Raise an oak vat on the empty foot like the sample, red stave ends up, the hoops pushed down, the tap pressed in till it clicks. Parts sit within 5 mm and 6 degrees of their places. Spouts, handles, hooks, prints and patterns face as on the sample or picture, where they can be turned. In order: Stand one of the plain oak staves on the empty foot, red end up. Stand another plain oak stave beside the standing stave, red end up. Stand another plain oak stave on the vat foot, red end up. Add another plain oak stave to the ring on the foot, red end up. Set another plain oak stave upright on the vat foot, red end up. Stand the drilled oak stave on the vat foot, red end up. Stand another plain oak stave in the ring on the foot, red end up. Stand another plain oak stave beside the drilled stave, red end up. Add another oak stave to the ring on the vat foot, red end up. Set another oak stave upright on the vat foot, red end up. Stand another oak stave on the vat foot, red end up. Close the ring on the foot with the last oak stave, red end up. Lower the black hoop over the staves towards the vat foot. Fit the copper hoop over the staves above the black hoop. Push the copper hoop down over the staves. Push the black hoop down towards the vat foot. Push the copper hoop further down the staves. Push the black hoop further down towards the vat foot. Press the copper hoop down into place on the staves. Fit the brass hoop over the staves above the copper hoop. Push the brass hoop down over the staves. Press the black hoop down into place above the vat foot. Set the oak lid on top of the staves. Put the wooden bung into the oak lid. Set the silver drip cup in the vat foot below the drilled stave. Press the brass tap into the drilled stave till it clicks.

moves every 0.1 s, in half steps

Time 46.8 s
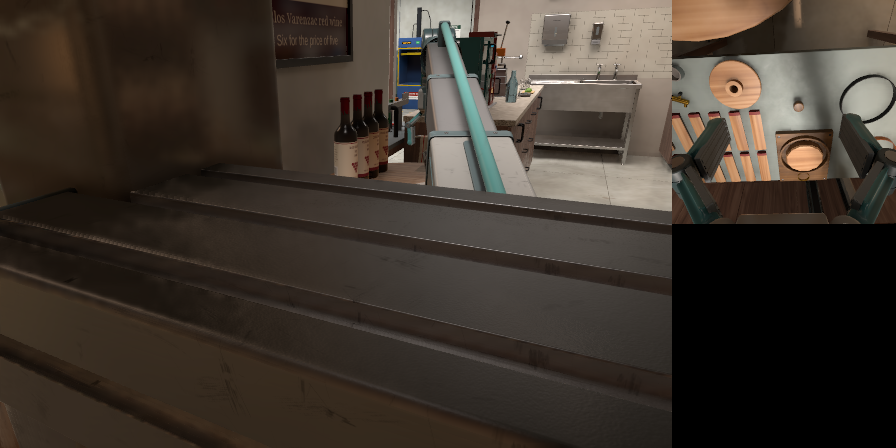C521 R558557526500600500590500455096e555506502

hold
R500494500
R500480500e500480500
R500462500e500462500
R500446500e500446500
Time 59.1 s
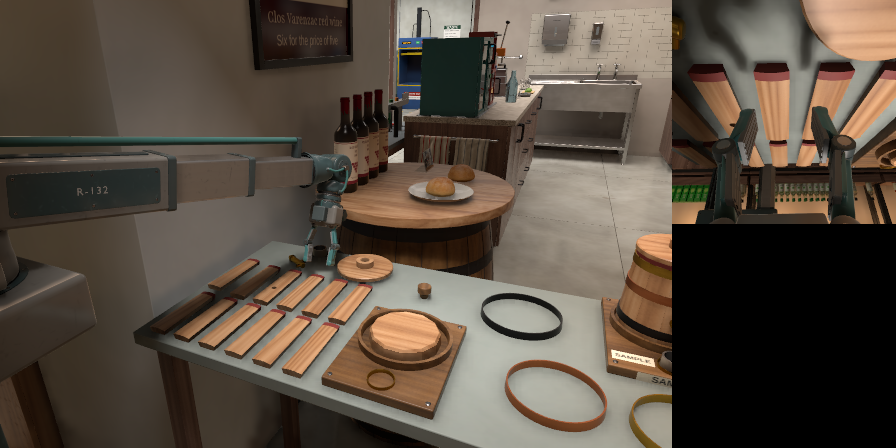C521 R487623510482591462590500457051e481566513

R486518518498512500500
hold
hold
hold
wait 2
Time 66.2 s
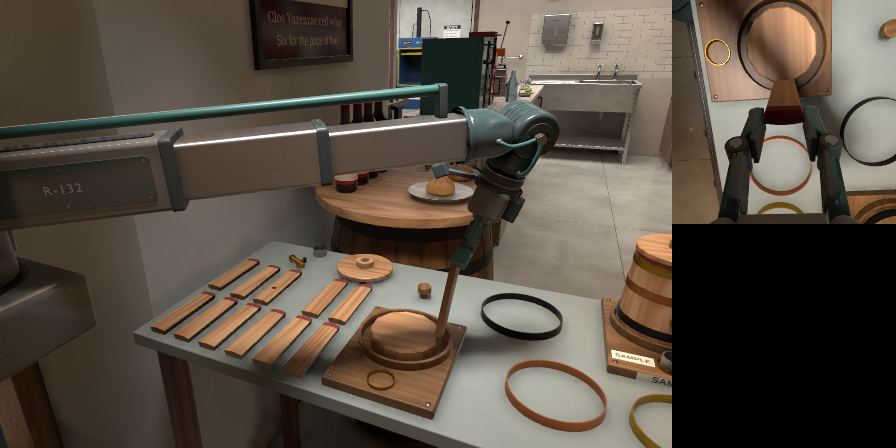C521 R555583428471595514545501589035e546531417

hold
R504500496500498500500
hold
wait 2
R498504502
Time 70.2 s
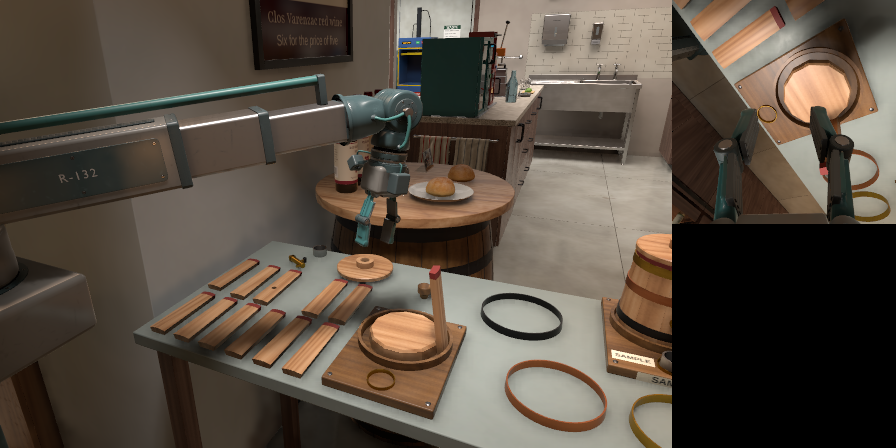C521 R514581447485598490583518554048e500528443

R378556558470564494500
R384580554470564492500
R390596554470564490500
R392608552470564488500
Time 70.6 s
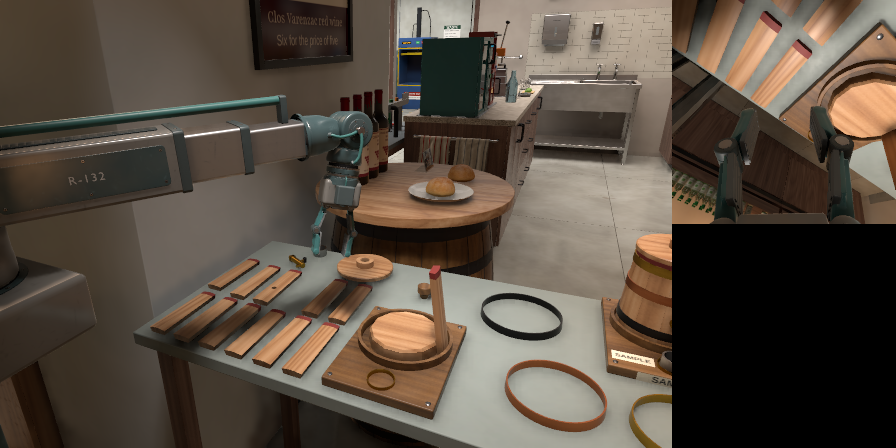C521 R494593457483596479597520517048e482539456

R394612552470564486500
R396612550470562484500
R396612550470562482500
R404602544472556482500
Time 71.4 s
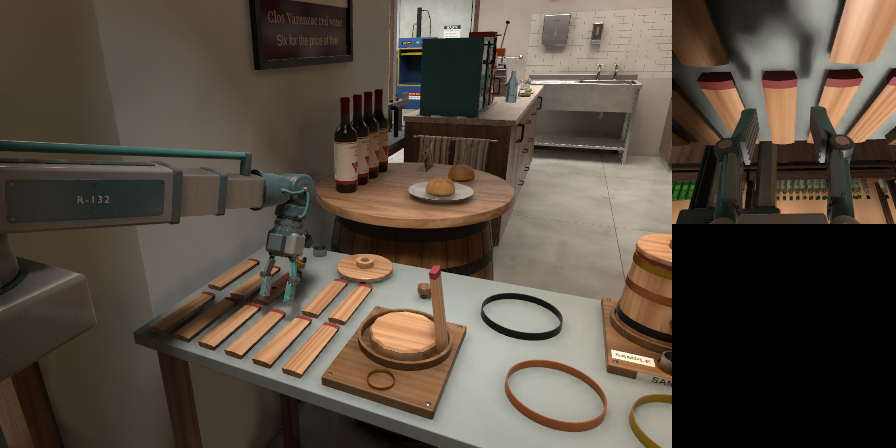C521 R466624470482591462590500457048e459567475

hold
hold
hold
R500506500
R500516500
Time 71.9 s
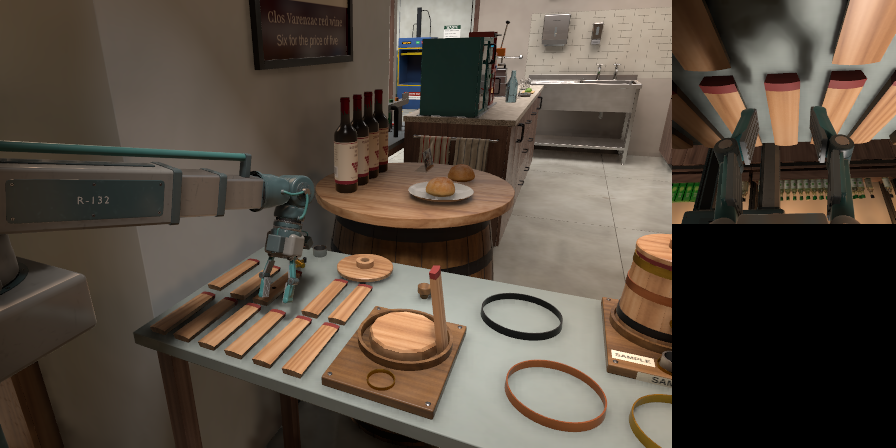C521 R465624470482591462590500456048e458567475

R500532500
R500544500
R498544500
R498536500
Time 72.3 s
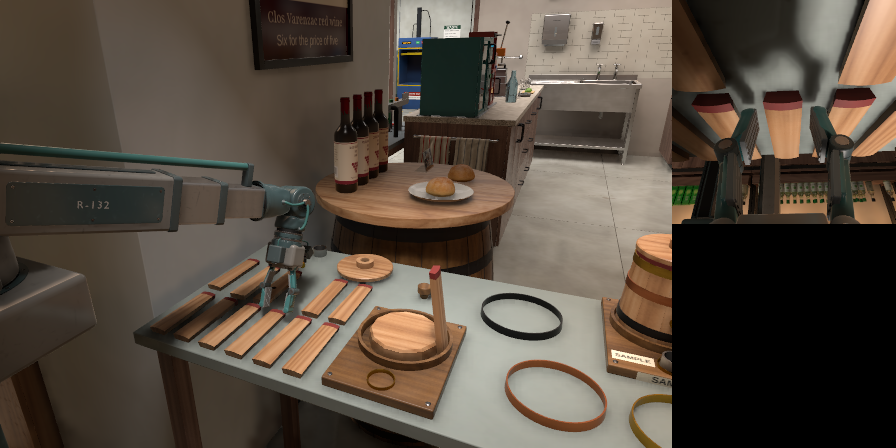C521 R465631470482591462590500456048e458572475

R498522500
hold
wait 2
R500500500500500500487
hold
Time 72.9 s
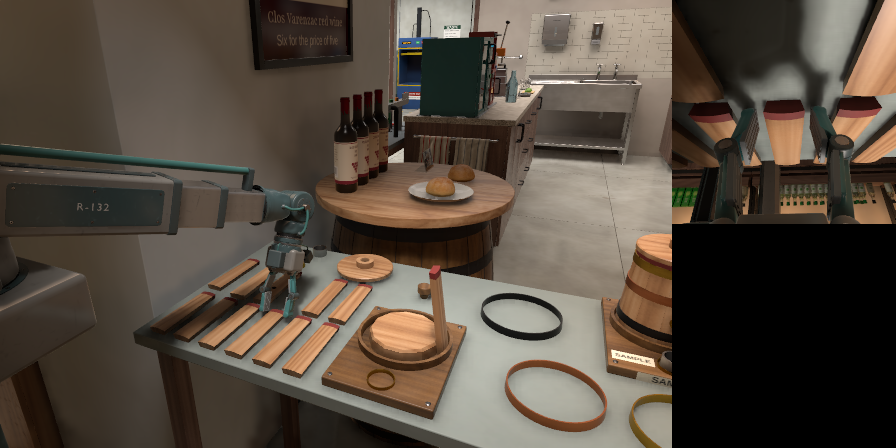C521 R465633470482591462590500456048e458575475

hold
hold
hold
R500500500500500500497
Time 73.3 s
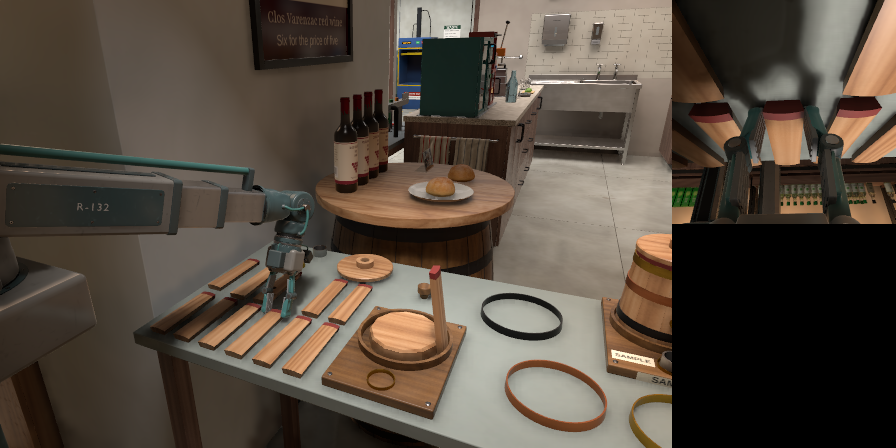C521 R465633470482591462590500456036e458575475

hold
hold
R500494498500500500496
R500480496500500500509
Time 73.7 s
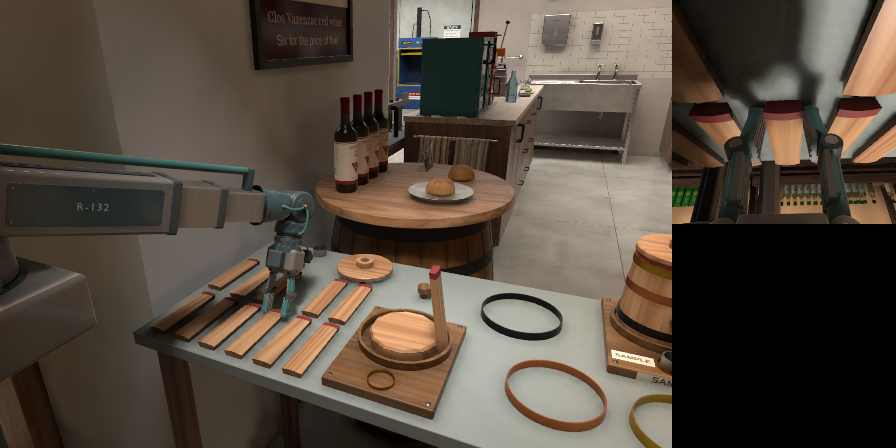C521 R465633470482591462590500456036e458575475

R496458492
R492436486
R488420478
R486414468
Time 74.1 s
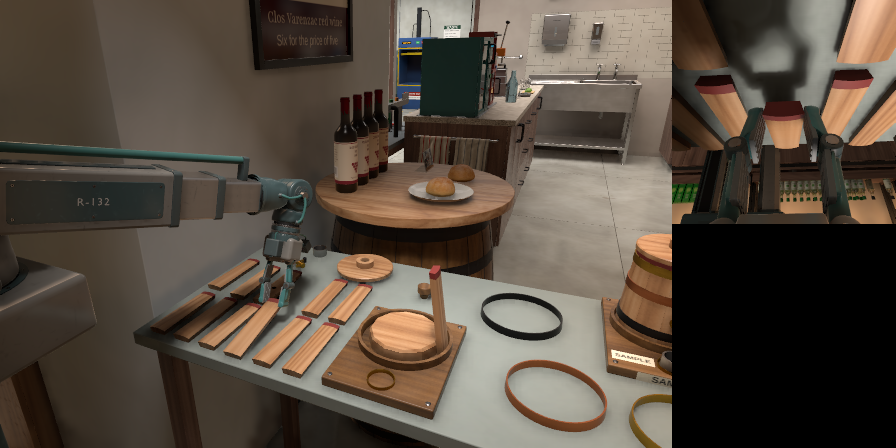C521 R464624468482591462590500456036e457567473

R482416460
R476422452
R474432448
R474444448
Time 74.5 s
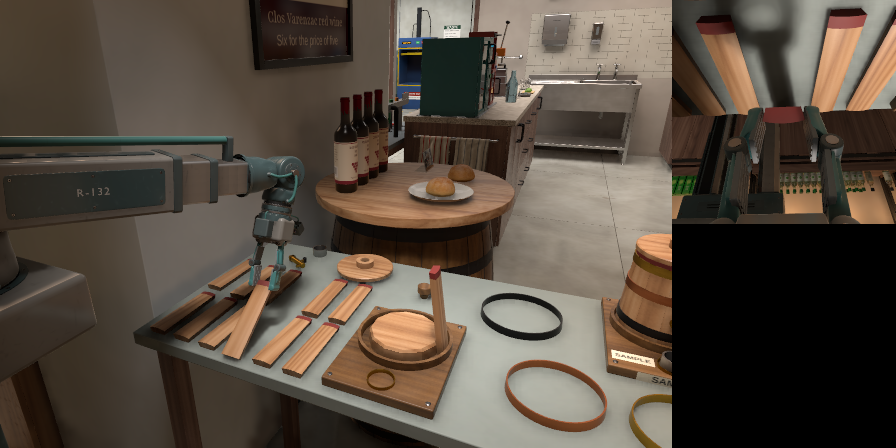C521 R461610461482591462590500456036e453555466

R478456456
R482470466
R488480476
hold
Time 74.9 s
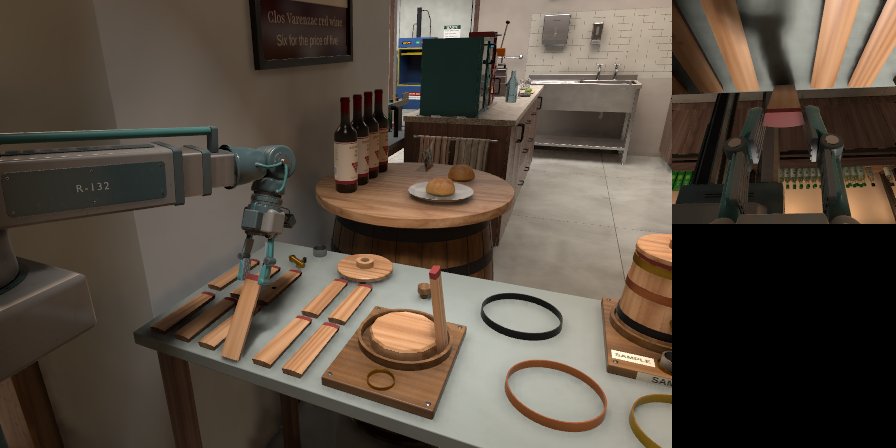C521 R457604455482591462590500456036e449550460

hold
hold
R500500500500500500490
hold
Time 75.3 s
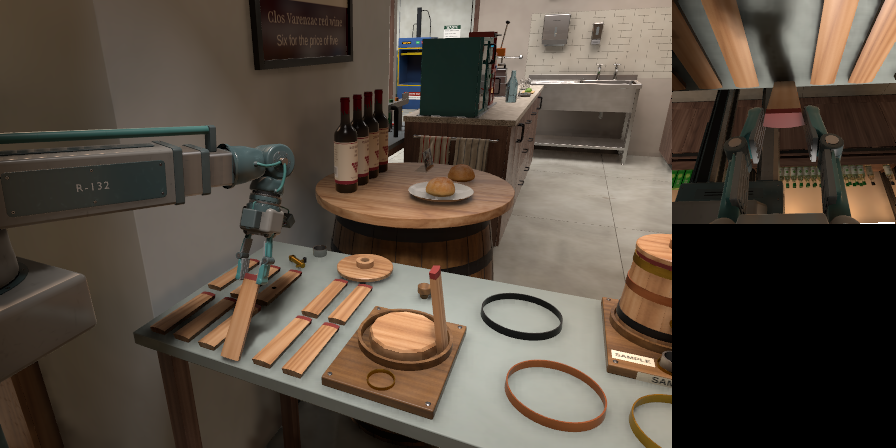C521 R457604454482591462590500456036e449550459

hold
hold
hold
hold
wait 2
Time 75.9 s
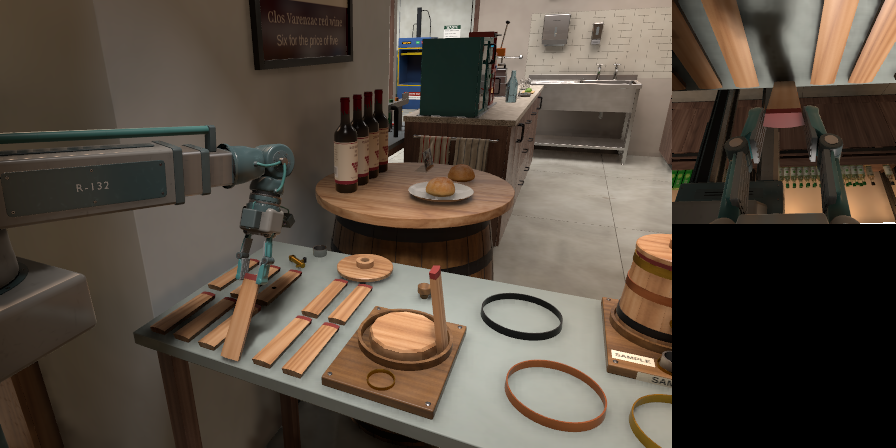C521 R457604454482591462590500456035e449550459

R504486496504500500500
R508470492506498500500
R518444482514494500500
R532426474520490502500
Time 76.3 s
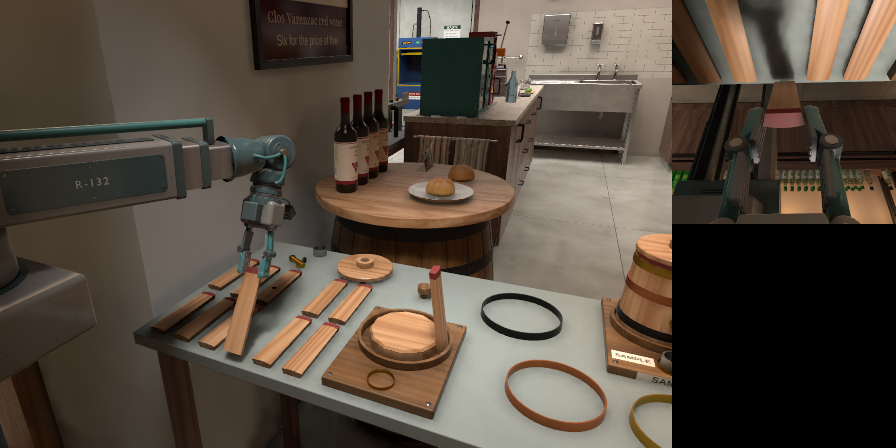C521 R459598452482592466591502458035e450546456

R560422462526480504500
R590430454532472506500
R614444446536464508500
R628458442538460508500
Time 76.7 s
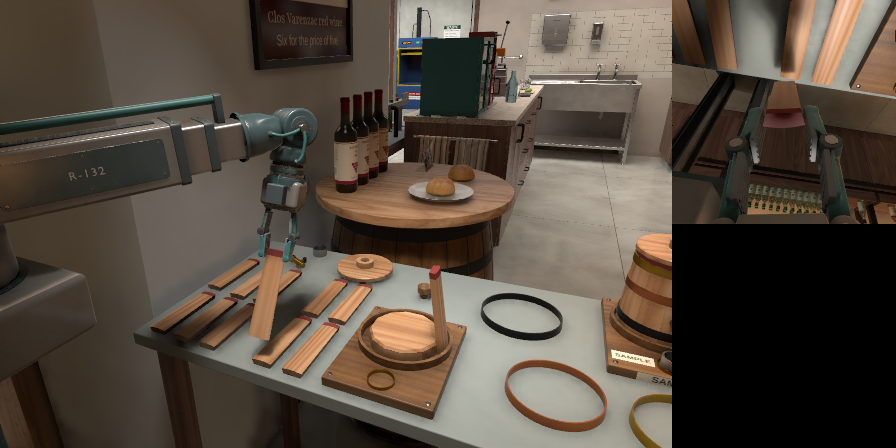C521 R474586445482597482596513474035e460534444

R636472438540456506500
R640482436540454504500
R640488436540452502500
R642490436538452498500
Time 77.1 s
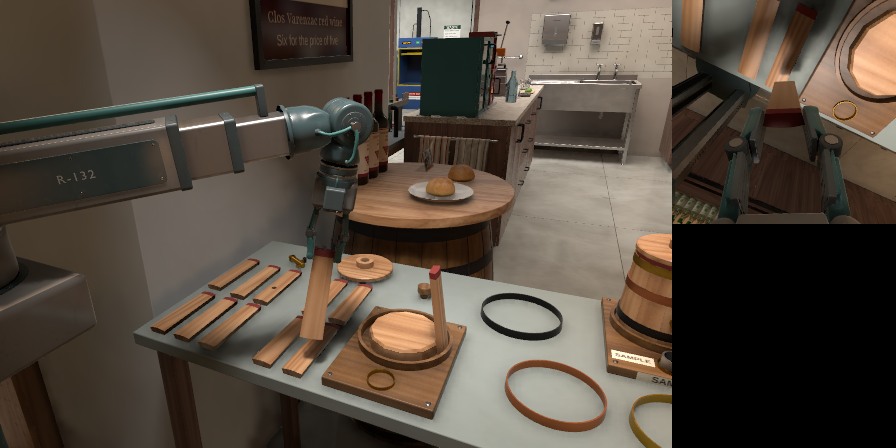C521 R497583434482598500598518504035e481530428

R640492434538452496500
R640494434538452494500
R640498434538450492500
R640500438536450492500
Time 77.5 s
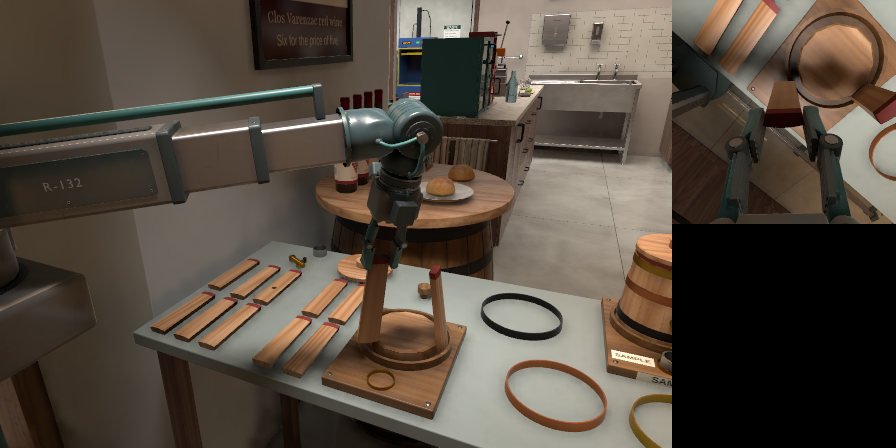C521 R521582423482597517593511535035e503529412

R634504444530454490500
R624506454524462490500
R598506468516474492500
R570506480508484496500
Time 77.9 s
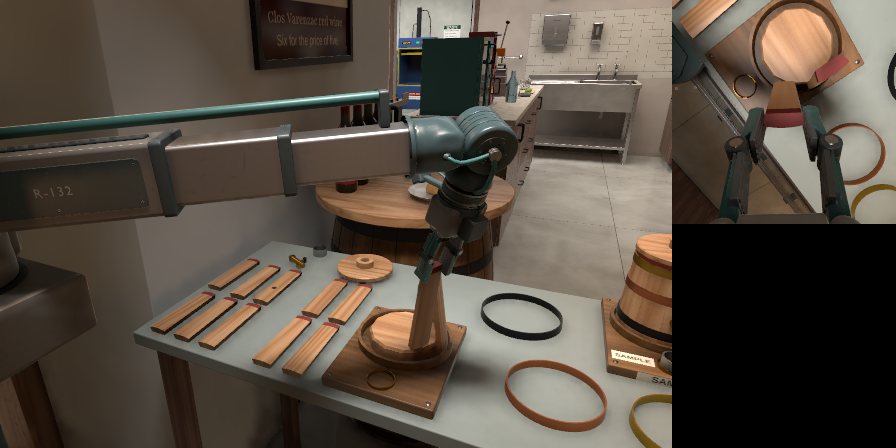C521 R541583416482595526584501554035e524531400

R538504492
hold
R504500500
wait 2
R502504504
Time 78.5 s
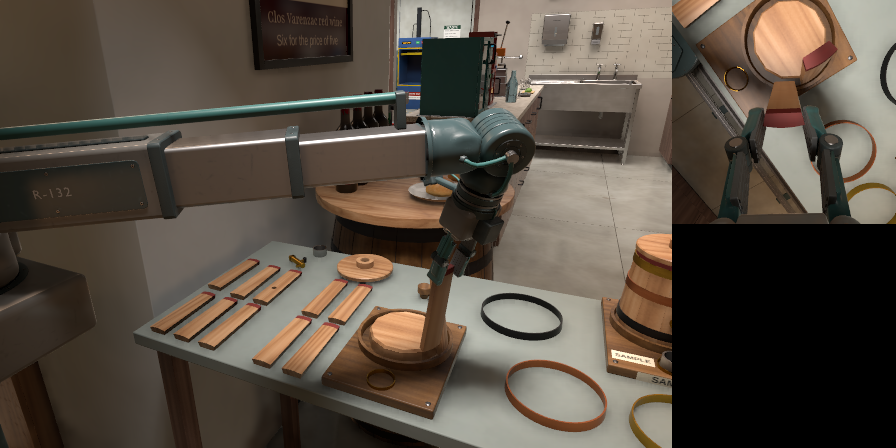C521 R544584416482595526583500556035e529531399

R504508506
R508518512
R510524514500498498500
R506528516498498498500
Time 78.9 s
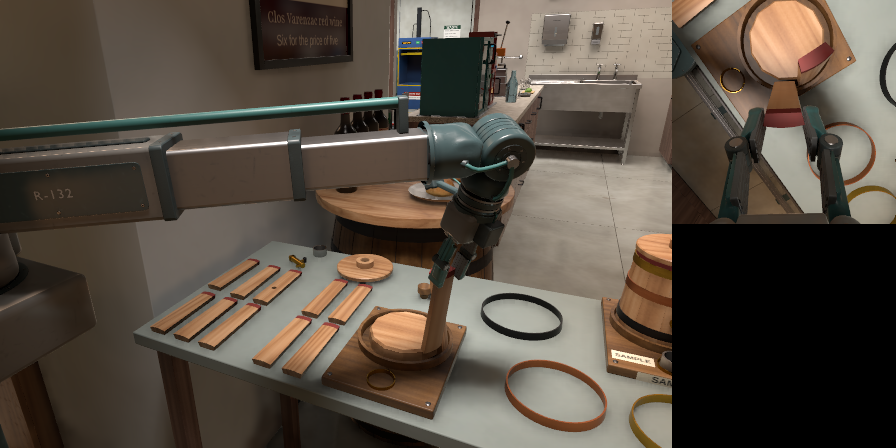C521 R545586417482595526583500556035e530533400

R500528514494500496500
R494524516490500494500
R490522518486500490500
R488516518488500490500
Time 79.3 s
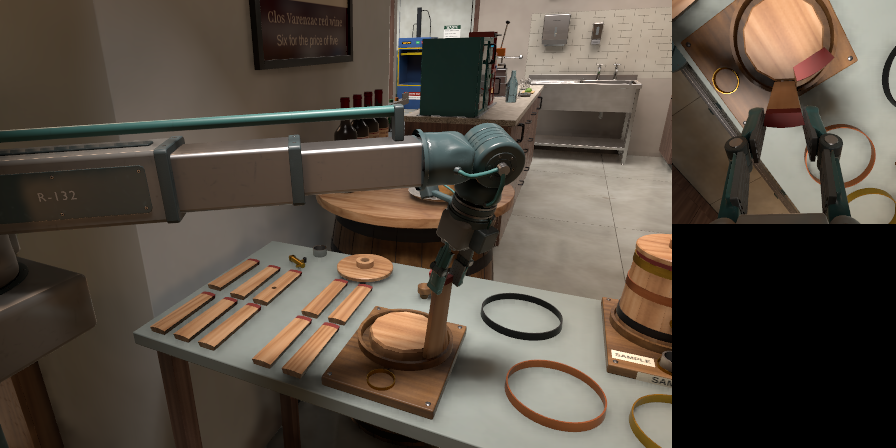C521 R544590420485596522583500556035e528536405

R490512514490500492500
R494506508494500496500
R498502504
hold
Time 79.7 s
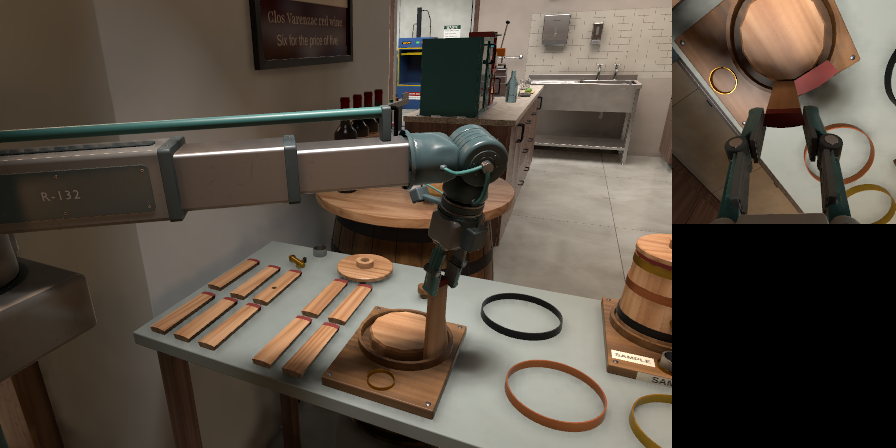C521 R543592422488598517583500556035e525537409

hold
hold
R500500500500500500513
hold
hold
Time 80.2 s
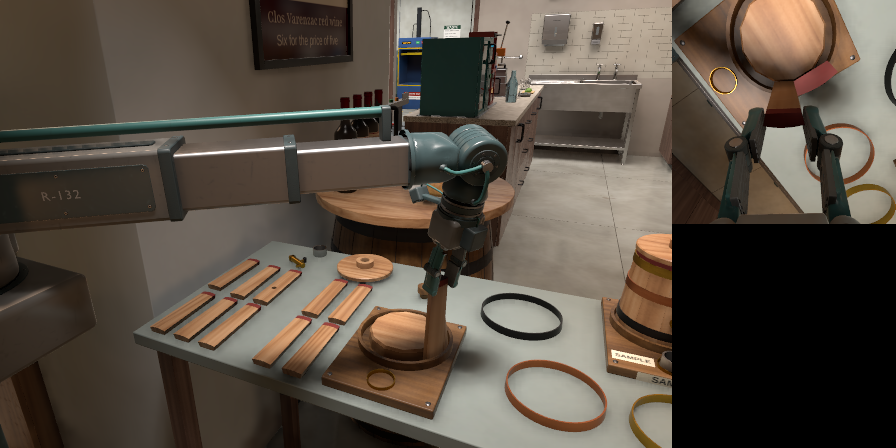C521 R543592422488598517583500556037e525537409

hold
hold
hold
R500492500
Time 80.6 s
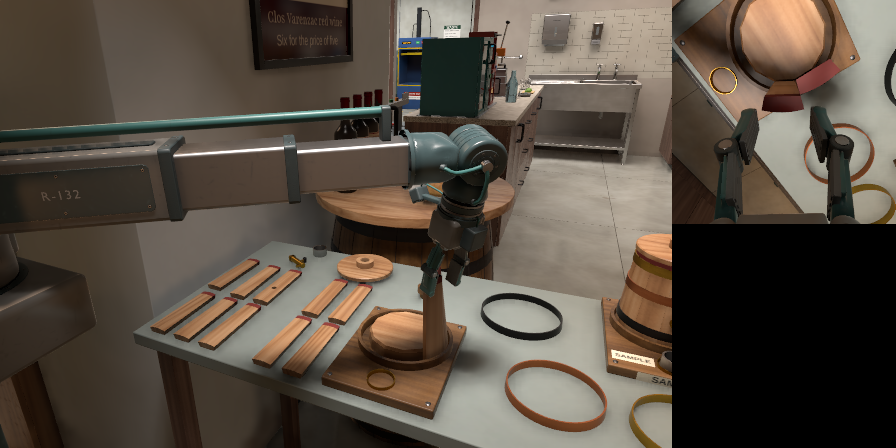C521 R543592422488598517583500556048e525537409

R500478500
R490466512498504500500
R470456534494510502500
R446458564488516504500
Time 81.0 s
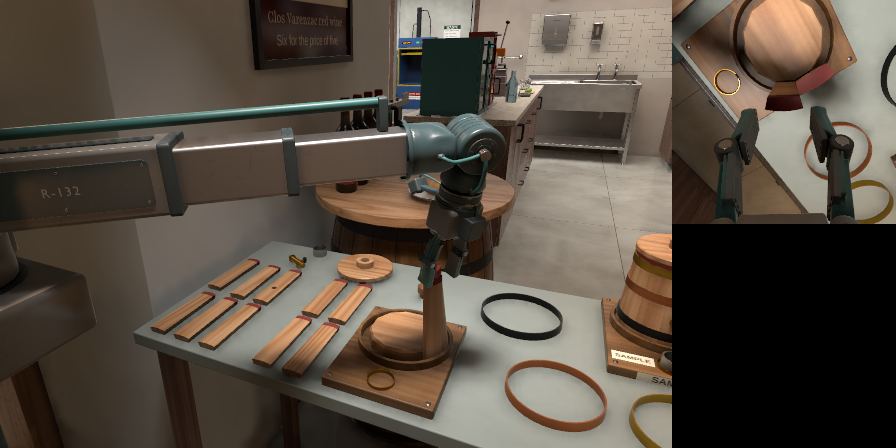C521 R542587423488598516584501555048e524533411

R424464592484522506500
R408474610480528506500
R402478620480530506500
R400484620478530504500
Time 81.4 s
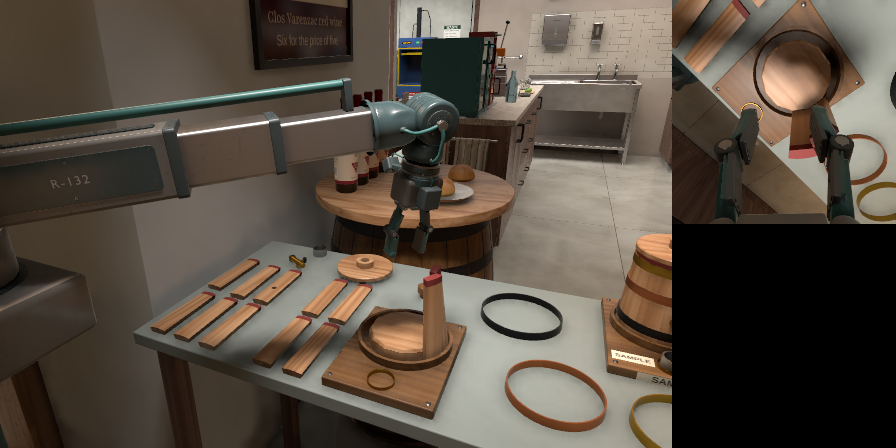C521 R528582440487599508591509542048e511528429

R402492620478530504500
R402508618478532504500
R404524616478532502500
R406542614480532502500
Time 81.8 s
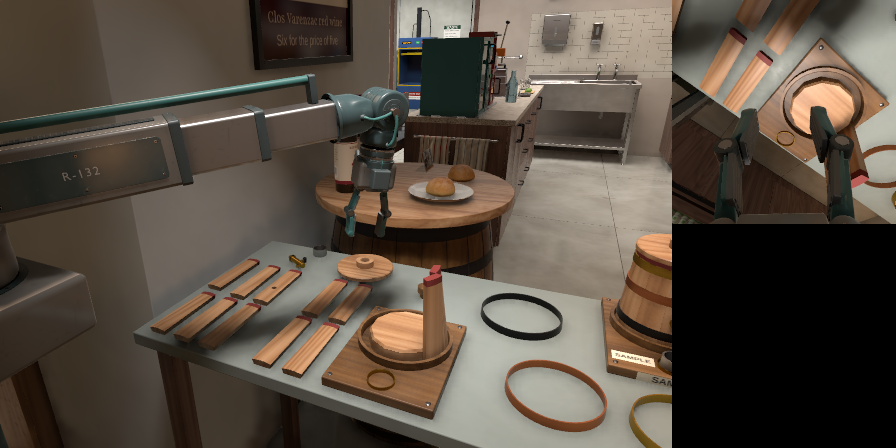C521 R509583462486599496597515521048e493530456

R408556610480530500500
R410564610480530500500
R410570608478530500500
R410570610478532498500
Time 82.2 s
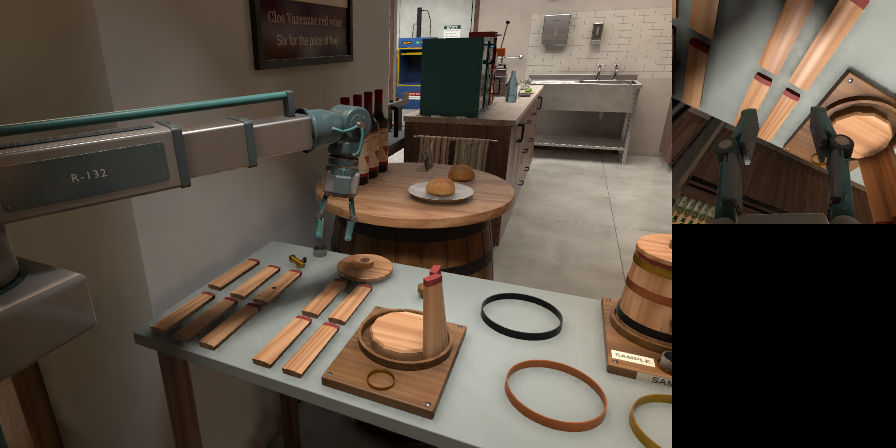C521 R496592478485598487599516504048e484537471

R410572608478532498500
R410570608478530496500
R410570608478530496500
R410570610478530496500
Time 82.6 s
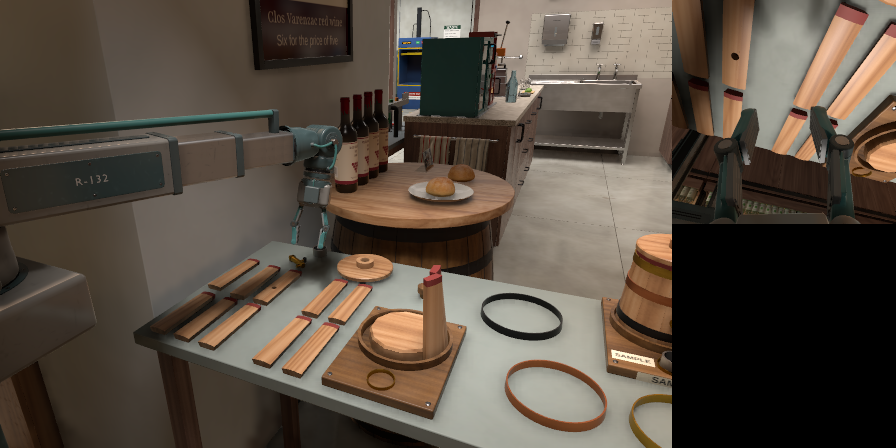C521 R481604496484596477598513484048e472548492

R410570610478530496500
R410572608478530494500
R410572608478530492500
R418564598480526492500
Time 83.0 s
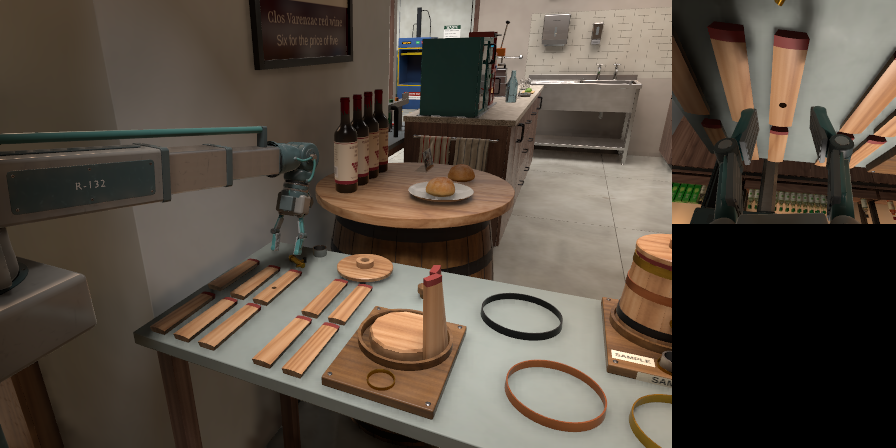C521 R465616515483593467594506466048e461560513

R432554582484522494500
R454536556490514496500
R476520530
R490506510498504500500
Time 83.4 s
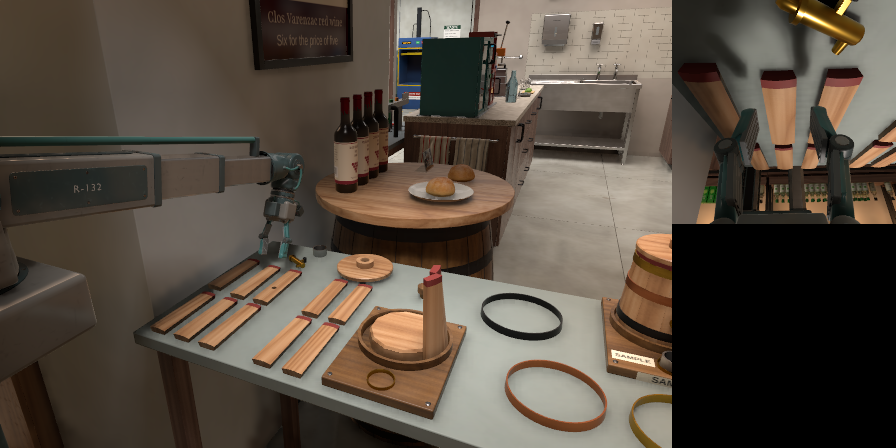C521 R456624526482591462590500457048e453568526

R498500502
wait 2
R500500500
hold
R500506500
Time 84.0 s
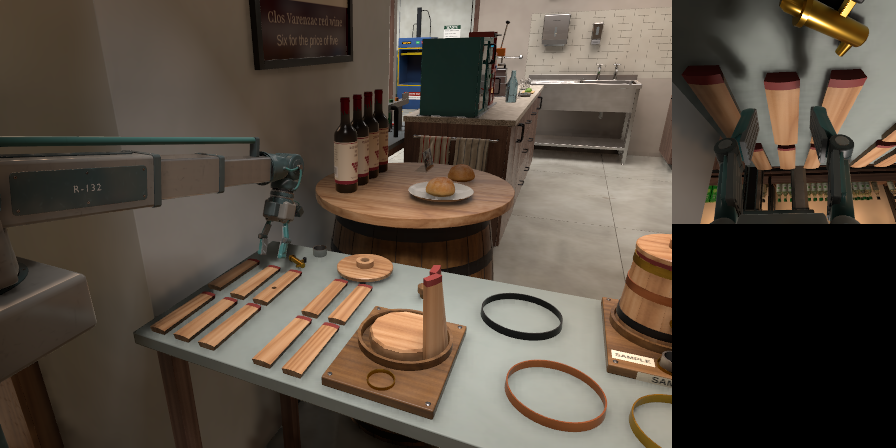C521 R456624526481591462590500456048e454568527

R500516500
R500530500
R500542502
R498544502
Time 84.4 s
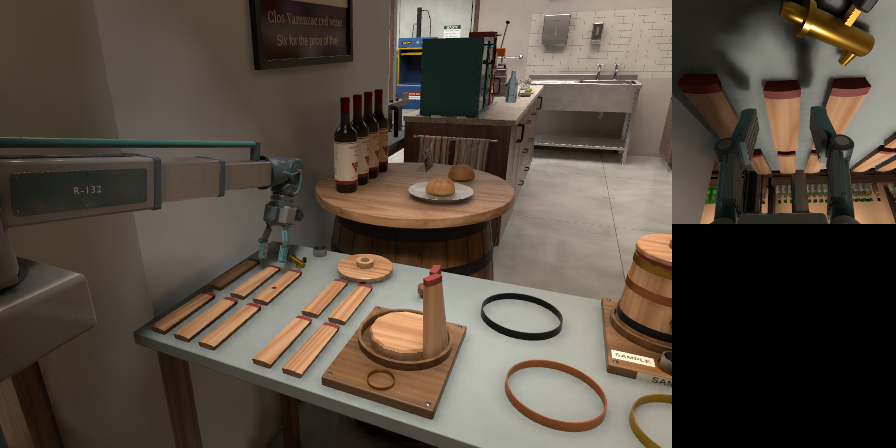C521 R456628526481591462590500456048e454572527

R498538500
R498524500
R500512500
hold
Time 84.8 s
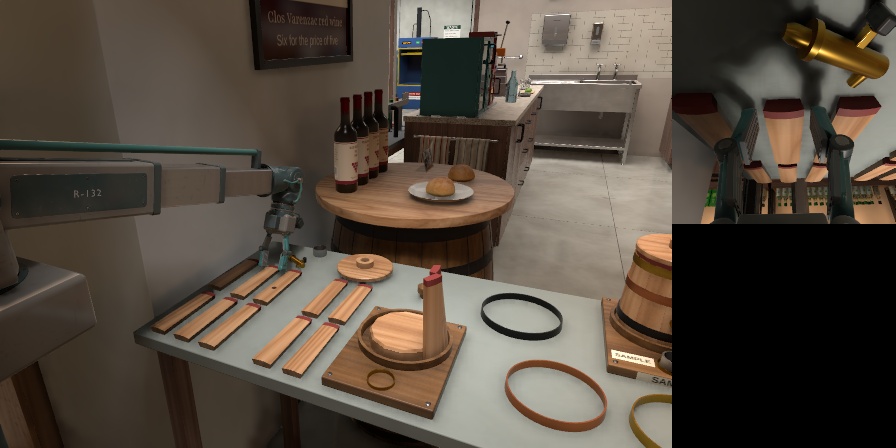C521 R456633526481591462590500456048e453576527

hold
R500500500500500500487
hold
hold
hold
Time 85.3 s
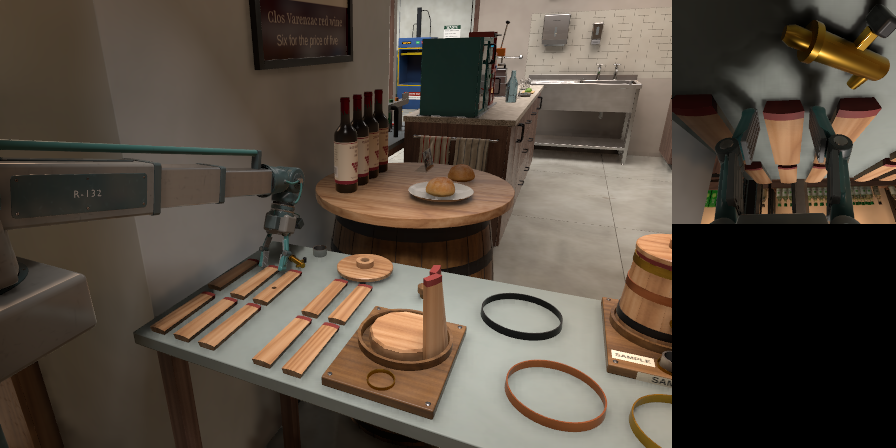C521 R456633526481591462590500456043e453576527

hold
R500500500500500500497
hold
hold
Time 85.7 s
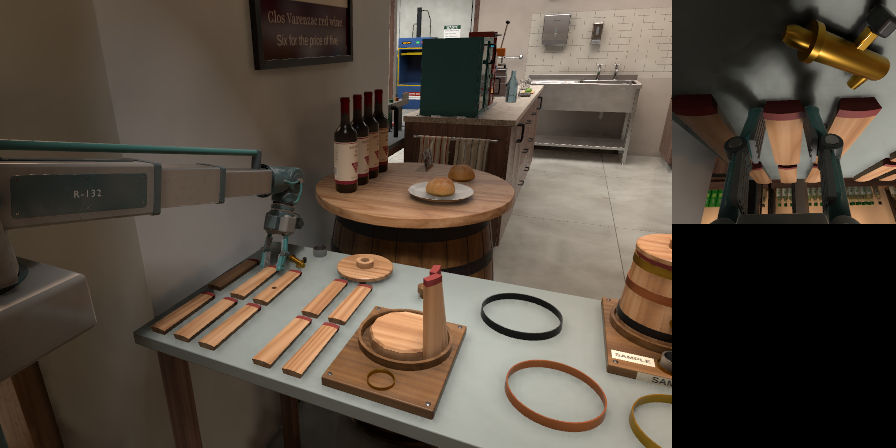C521 R456633526481591462590500456036e453576527

R500492498500500500496
R498480496500500500509
R496458492
R494436486
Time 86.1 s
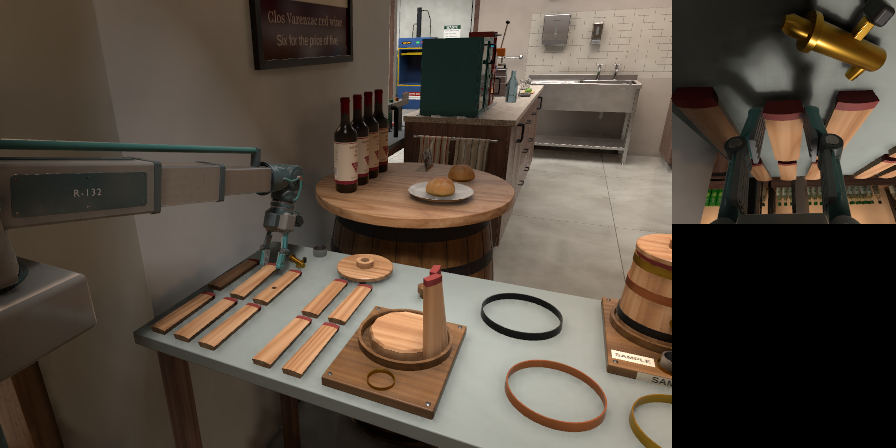C521 R455630526481591462590500456036e453574526

R490420478
R484414468
R480416460
R476422452
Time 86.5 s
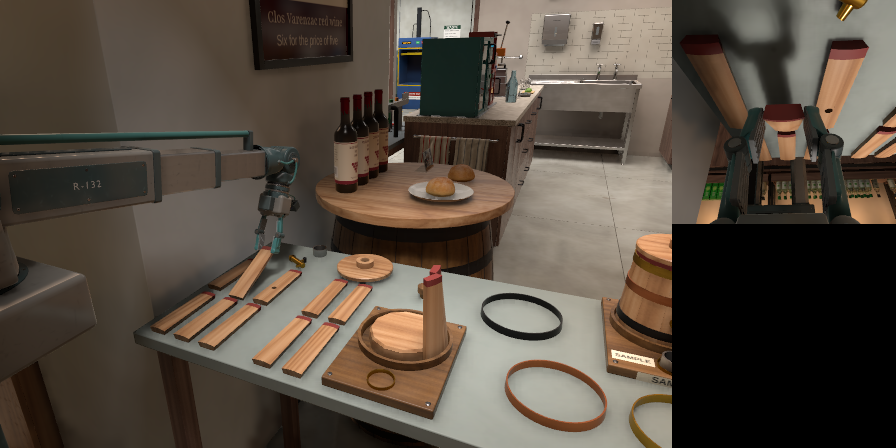C521 R453617521482591462590500456036e451562522

R476430450
R476442450
R478456456
R482470464
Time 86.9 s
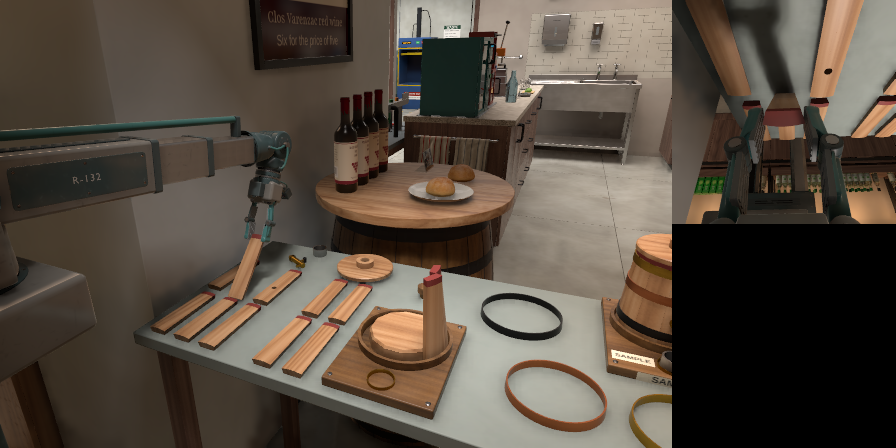C521 R449606513482591462590500456036e447553513

R488480476
hold
hold
hold
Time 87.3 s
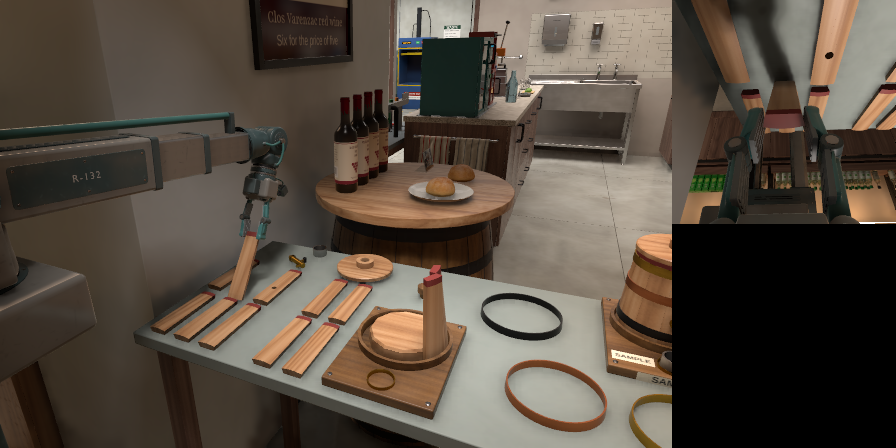C521 R448604510481591462590500456036e445550510

R500500500500500500490
hold
hold
hold
hold
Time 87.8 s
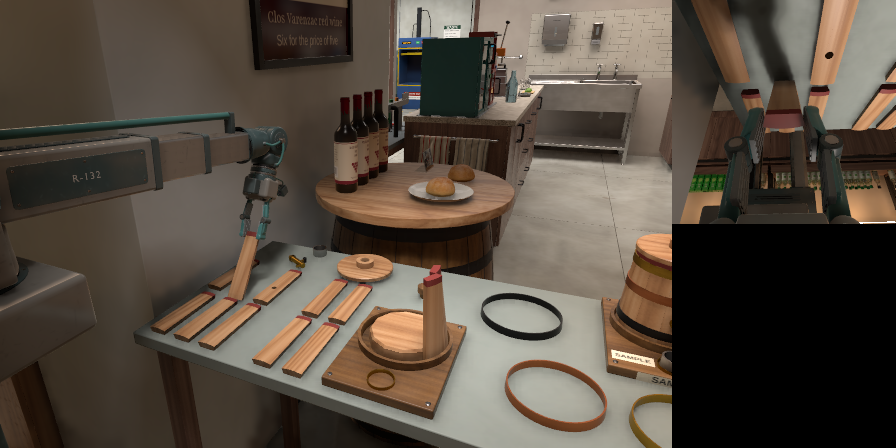C521 R448604510481591462590500456035e445550510

hold
hold
hold
R504484496502498500500
R510466490506496502500
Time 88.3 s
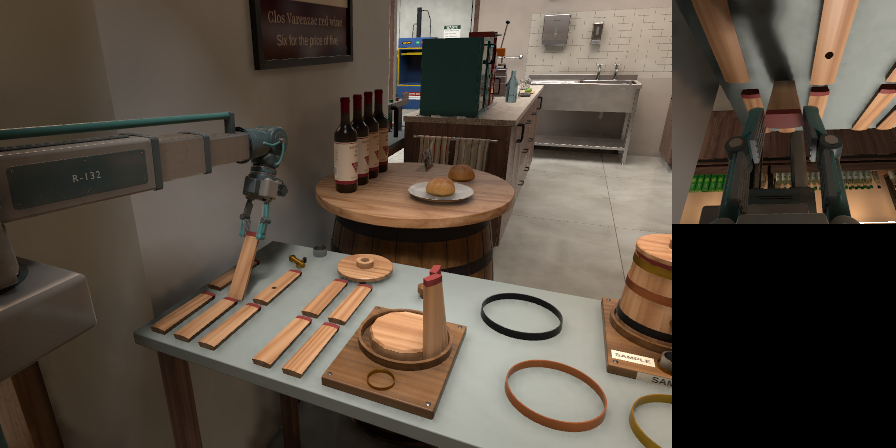C521 R448603510482591462590500457035e445550510

R524442478512488506500
R540426466518480510500
R570426450524466516500
R596436436530454520500
